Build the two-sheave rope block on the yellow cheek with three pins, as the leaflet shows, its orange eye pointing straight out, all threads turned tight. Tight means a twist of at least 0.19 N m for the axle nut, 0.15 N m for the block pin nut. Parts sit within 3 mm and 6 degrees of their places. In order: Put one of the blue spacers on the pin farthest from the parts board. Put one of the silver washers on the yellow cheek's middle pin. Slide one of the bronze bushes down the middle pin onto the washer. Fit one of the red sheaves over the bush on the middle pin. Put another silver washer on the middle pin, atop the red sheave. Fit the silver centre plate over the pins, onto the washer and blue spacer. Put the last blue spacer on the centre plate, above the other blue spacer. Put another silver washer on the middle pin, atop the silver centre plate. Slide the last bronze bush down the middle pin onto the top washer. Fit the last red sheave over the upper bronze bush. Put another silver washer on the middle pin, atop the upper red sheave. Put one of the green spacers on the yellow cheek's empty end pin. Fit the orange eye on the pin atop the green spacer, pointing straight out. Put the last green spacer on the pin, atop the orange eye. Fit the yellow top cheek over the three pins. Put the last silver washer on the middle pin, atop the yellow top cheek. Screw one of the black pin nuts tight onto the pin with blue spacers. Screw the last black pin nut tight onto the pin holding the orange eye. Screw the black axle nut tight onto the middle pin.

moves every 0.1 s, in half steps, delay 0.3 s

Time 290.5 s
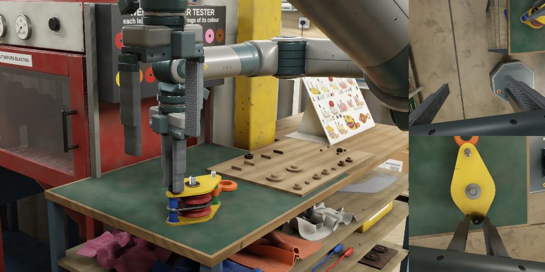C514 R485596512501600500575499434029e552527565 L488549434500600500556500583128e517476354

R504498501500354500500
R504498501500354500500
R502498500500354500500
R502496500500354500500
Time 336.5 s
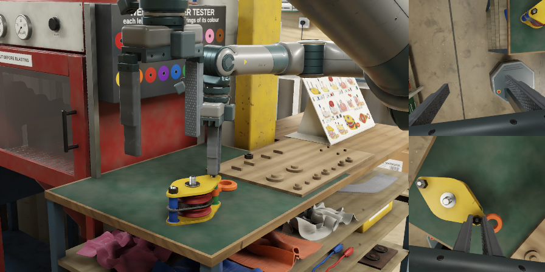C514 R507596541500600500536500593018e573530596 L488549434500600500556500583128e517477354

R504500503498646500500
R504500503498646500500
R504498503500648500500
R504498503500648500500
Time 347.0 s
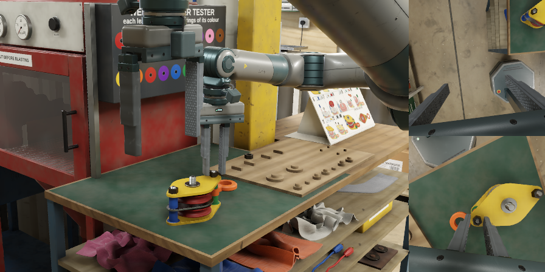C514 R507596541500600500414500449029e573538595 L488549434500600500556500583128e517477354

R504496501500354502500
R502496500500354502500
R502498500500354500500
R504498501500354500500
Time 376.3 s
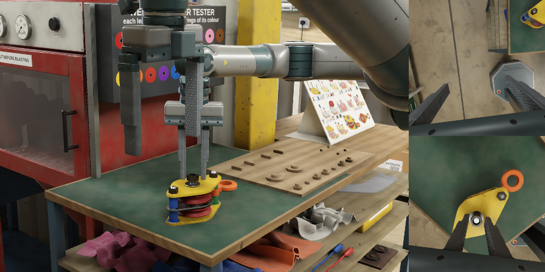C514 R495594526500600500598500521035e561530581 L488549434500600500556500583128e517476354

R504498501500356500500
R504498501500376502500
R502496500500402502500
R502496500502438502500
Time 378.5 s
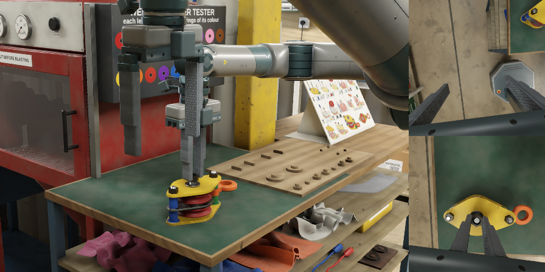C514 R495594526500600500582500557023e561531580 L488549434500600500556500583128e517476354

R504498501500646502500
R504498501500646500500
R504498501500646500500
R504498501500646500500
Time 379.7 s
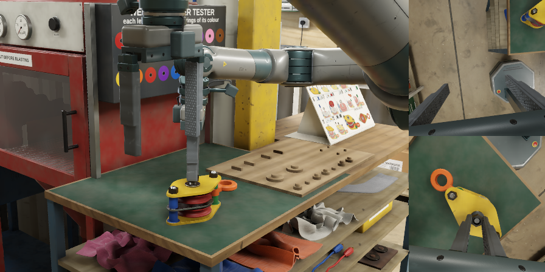C514 R495594526500600500477500403023e561535580 L488549434500600500556500583128e517476354

R504498501498646500500
R504498499498646500500
R504498499498646500500
R504498499500642502500e499526492
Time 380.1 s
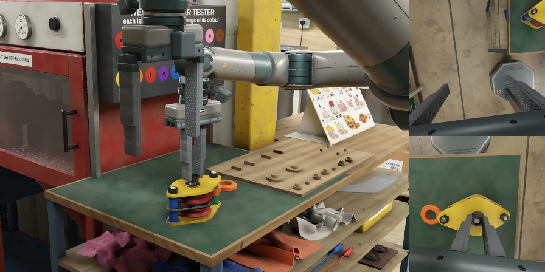C514 R495594526500600500414500449023e561537579 L488549434500600500556500583128e517476354

R504498499500624502500
R504498501500600502512
R504498501500562502500
R504498501500532502500
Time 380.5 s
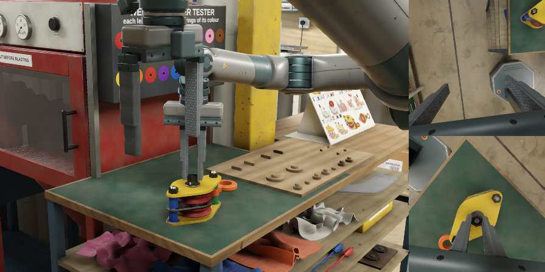C514 R495594526500600500401500516023e561539579 L488549434500600500556500583128e517476354

hold
R502500500498500500500
R502498500500478500500
R502498500500452500500
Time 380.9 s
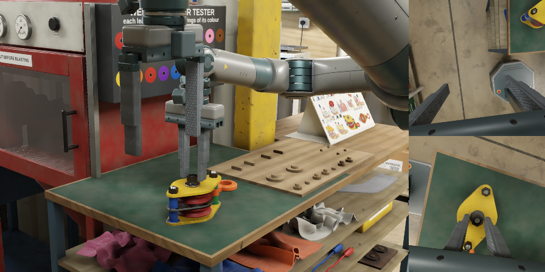C514 R496594526499600500413499549035e561542579 L489549434500600500556500583128e517476354

R504498501500416500500
R504498499500386500500
R502498500500366500500
R502496500502358500500
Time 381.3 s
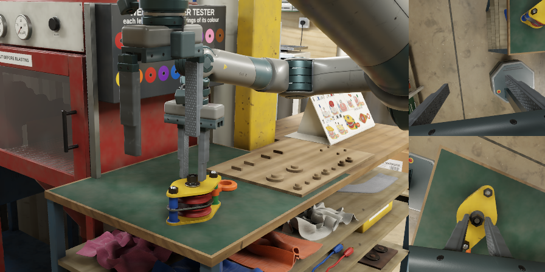C514 R495594526500600500405500530035e561541579 L488549434500600500556500583128e517476354

R502498500500356500500
R504498501500354500500
R504498501500354500500
R504496501500354502500
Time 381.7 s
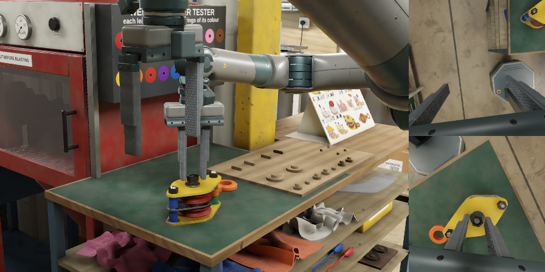C514 R495594525500600500410500457035e561538579 L488549434500600500556500583128e517476354

R502496500500354502500
R502498500500354500500
R502498500500354500500
R502498500500354500500
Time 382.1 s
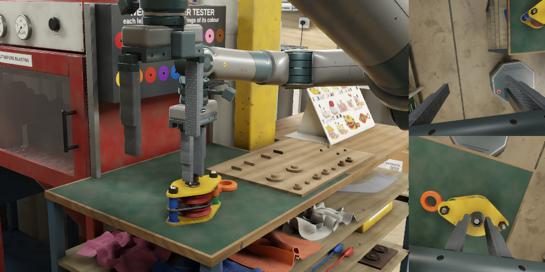C514 R495594526500600500468500405035e561535580 L488549434500600500556500583128e517476354

R504498501500354502500
R504498501500354502500
R504498501500354500500
R504498501502354500500
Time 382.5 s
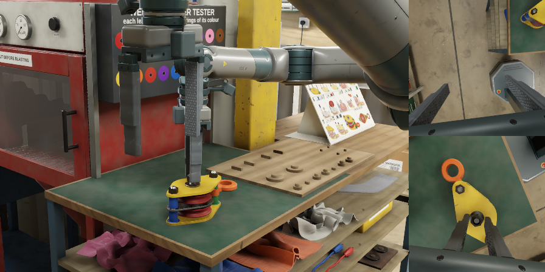C514 R495594526500600500546500411035e561533580 L488549434500600500556500583128e517476354

R502498500502354500500
R502498500500354500500
R502498500500354500500
R504498501500354500500
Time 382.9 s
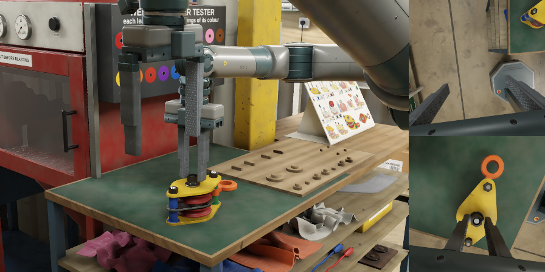C514 R495594526500600500596500472035e561531581 L488549434500600500556500583128e517476354

R504498501500354500500
R504498501500352500500
R502498500500352500500
R502498500500356500500
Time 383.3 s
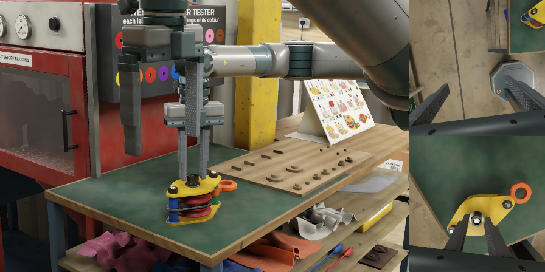C514 R495594526500600500587500549035e561530581 L488549434500600500556500583128e517476354

R502498500502376500500
R504496501502402502500
R504496501500438502500
hold
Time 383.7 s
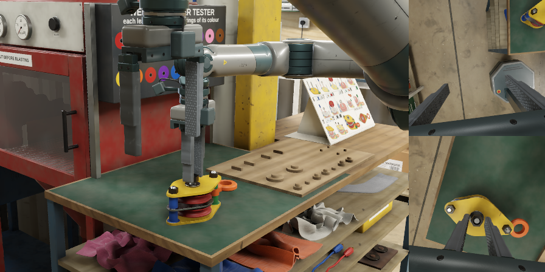C514 R495594526500600500534500594035e561529581 L488549434500600500556500583128e517476354

hold
R502498500500498500479
hold
hold
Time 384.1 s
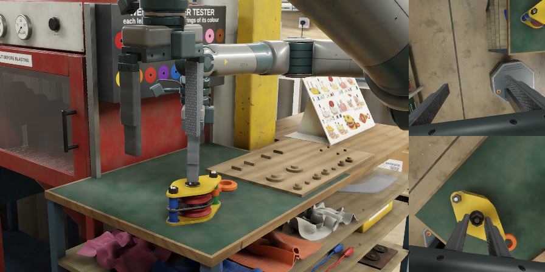C514 R496594526500600500500500600035e561528581 L488549434500600500556500583128e517476354

hold
R504498501
hold
hold
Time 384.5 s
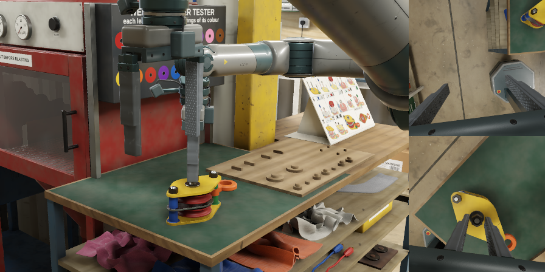C514 R495594526500600500500500600023e561528581 L488549434500600500556500583128e517476354

hold
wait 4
R506498501500522500500
R506498501500548500500e497510495
R504500501500584500500
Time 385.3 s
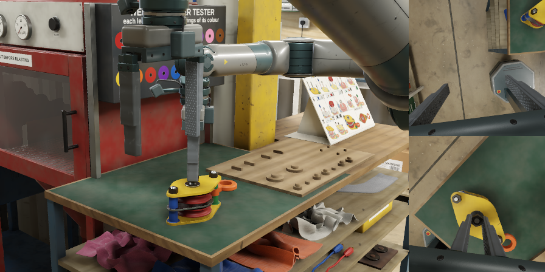C514 R495594526500600500500500600023e561528581 L488549434500600500556500583128e517476354

R504500501500614500500
R504500501500634500500
R504500501498642500500
R504500501498646500500
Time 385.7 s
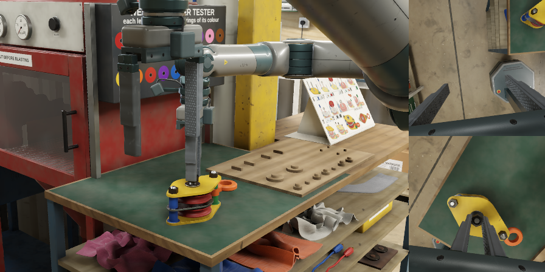C514 R495594526500600500536500593023e561529581 L488549434500600500556500583128e517477354

R506500501498646500500
R506500501498646500500
R506500501498646500500
R506498501498646500500
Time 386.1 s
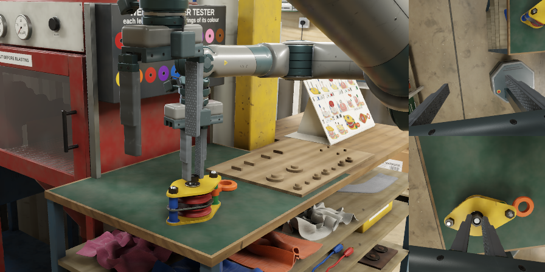C514 R495594526500600500587500549023e561530581 L488549434500600500556500583128e517477354

R506498501498646500500
R506498501498646500500
R506498501498646500500e499518496
R506498501498646500500
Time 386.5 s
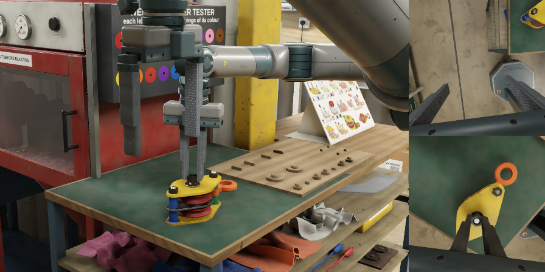C514 R495594526500600500596500472023e561531581 L488549434500600500556500583128e517476354

R506498501500646500500
R506498501500646500500
R506498501500646500500
R506498501498646500500
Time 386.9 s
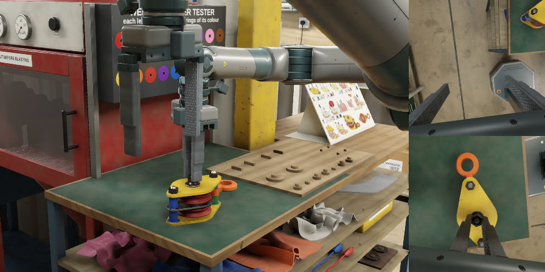C514 R495594526500600500546500411023e561533580 L488549434500600500556500583128e517476354

R506498501498646500500
R506498501498646500500
R506498501498646500500
R506498501498648500500
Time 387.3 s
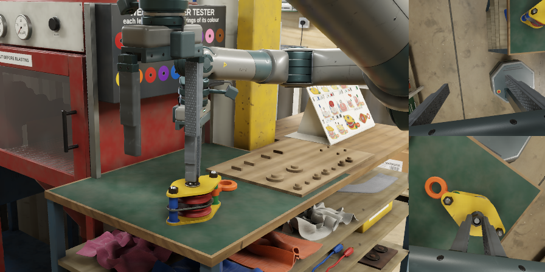C514 R495595526500600500459500409023e561535580 L488549434500600500556500583128e517476354

R506498501498648500500e501528494
R506498501500646500500
R506498501500642500500
R506498501500624500500
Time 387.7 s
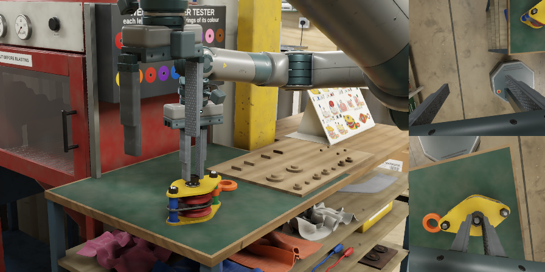C514 R495595526500600500406500467023e561538580 L488549434500600500556500583128e517476354

R506498501500598500512
R506498501500562500500
R504498501500532502500
hold
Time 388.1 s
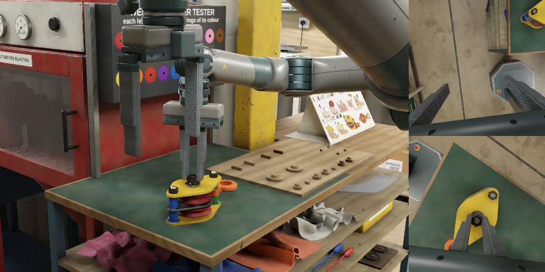C514 R496595526500600500407500536035e561541579 L488549434500600500556500583128e517476354

R502498498500500500500
R502498498500478500500
R502498498500452500500
R502498500500416500500
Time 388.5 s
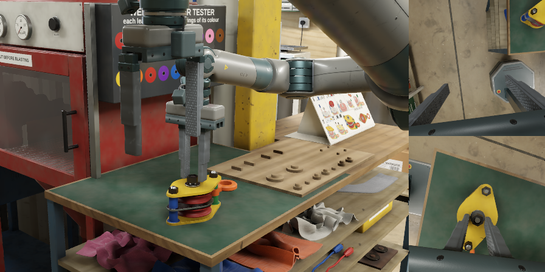C514 R496595526500600500413500549035e561542579 L488549434500600500556500583128e517476354

R502498500500386500500
R502498502500366500500
R504498501500358500500
R504498501500356500500
